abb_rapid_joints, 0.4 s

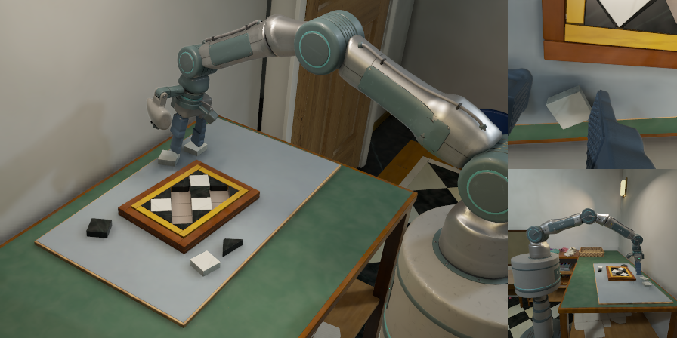R joints 6 66 54 9 50 4, 804 -49 86, 17 10 -98, 24 96 15, 54. Torso joints 231. Base. Camera -73 1024 972, 43 -71 -56, -83 -55 6
MoveAbsJ [5.8,66.0,54.2,9.1,50.4,3.8], vmax, fine, tool0;
g_MoveTo 53.6;
Set_torso [231.3];
Set_base [0.0,0.0,0.0];

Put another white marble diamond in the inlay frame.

MoveAbsJ [11.6,75.1,37.5,10.6,57.4,-15.8], vmax, fine, tool0;
